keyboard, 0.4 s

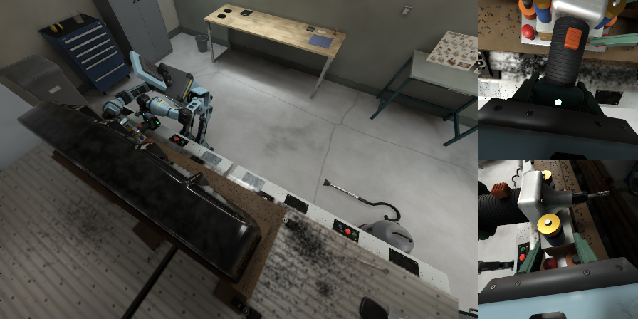R -844 1074 856, 68 62 -39, -50 0 -87, 56. L -721 1040 924, -18 95 -25, -79 1 61, 70. Base. Camera 1383, 0 87 50, 100 -1 0

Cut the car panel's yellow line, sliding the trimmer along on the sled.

R> a7 w5 x40 L> a7 f1 w4 x10
